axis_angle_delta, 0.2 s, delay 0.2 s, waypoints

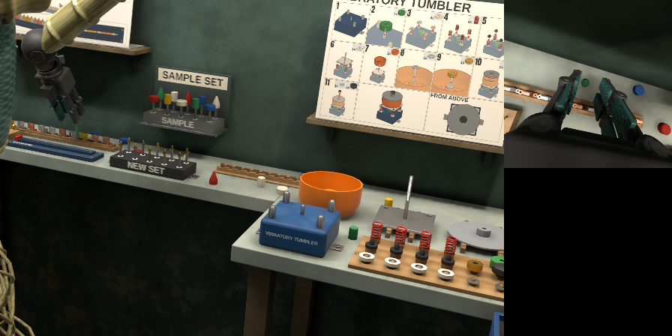R 398 356 79, 42 39 -82, 68 -73 0, 34. Camera -31 -1448 520, 47 83 -30, 88 -47 8

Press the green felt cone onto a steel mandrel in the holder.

position: 0.3 0.4 -0.6
